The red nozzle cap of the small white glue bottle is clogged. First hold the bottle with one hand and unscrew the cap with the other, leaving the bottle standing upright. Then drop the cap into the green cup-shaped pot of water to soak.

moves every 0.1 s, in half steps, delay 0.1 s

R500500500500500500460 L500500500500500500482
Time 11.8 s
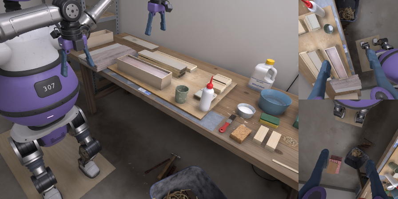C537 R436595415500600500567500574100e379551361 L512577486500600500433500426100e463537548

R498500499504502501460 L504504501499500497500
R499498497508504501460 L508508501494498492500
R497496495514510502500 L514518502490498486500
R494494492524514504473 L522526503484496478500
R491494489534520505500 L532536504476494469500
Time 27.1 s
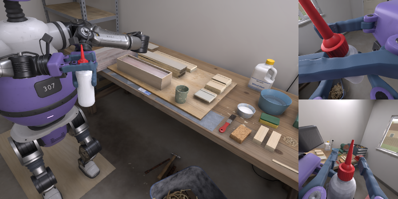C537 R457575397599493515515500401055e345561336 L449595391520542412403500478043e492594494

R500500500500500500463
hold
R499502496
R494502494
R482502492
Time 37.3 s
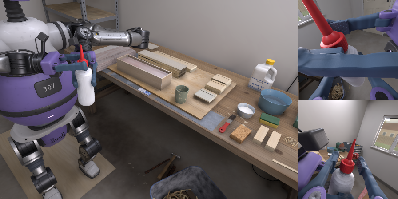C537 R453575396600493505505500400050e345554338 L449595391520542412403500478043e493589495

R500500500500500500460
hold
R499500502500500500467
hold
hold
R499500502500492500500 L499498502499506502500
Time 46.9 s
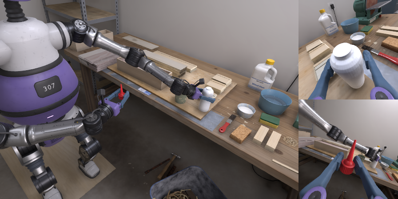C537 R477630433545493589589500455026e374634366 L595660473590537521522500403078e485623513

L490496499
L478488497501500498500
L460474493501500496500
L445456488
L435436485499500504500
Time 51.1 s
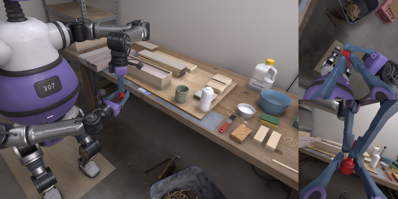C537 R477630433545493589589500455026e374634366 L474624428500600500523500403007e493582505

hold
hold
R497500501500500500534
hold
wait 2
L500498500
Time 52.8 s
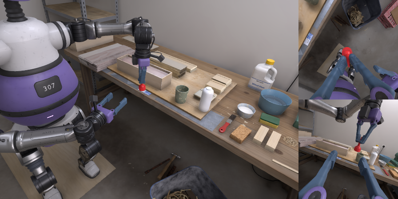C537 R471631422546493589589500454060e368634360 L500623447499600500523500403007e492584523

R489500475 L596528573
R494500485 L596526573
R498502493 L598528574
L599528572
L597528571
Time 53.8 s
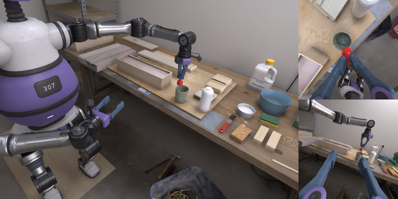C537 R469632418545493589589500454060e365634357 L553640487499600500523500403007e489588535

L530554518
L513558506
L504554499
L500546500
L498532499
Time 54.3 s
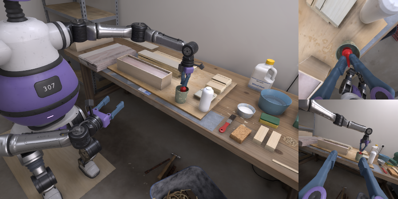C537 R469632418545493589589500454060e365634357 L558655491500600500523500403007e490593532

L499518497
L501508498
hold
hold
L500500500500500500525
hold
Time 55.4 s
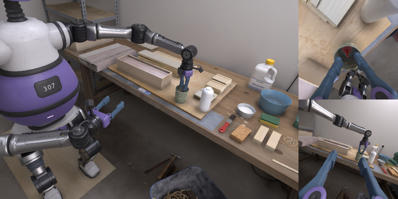C537 R469632418545493589589500455060e365634357 L558659491500600500523500403032e490595531

L500492500
L500478500
L500456500
L500434500
L500422500e501470503
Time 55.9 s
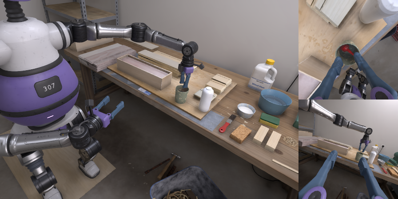C537 R469632418545493589589500455060e365634357 L558651491500600500523500403032e490593532

L500420500e502466501
L500434500
L500456500
L501476498
L500492500
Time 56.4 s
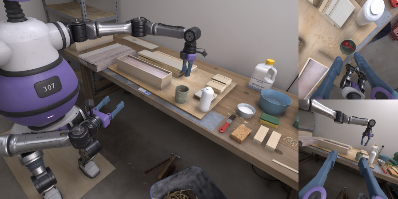C537 R469632418545493589589500455060e365634357 L558634491500600500523500403032e490586532

hold
hold
L500500500
hold
hold
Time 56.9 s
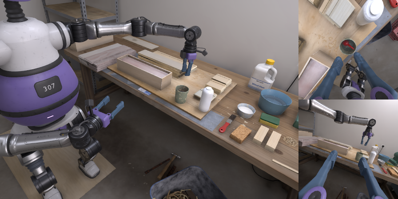C537 R469632418545493589589500455060e365634357 L558634491500600500523500403032e490586532

hold
hold
hold
hold
hold
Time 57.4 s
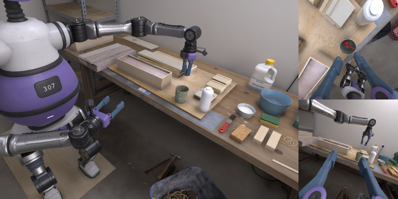C537 R469632418545493589589500454060e365634357 L558633491500600500523500403032e490586532

hold
hold
hold
hold
hold
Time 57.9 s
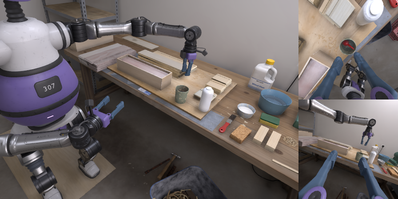C537 R469632418545493589589500454060e365634357 L558633491500600500523500403032e490586532

done
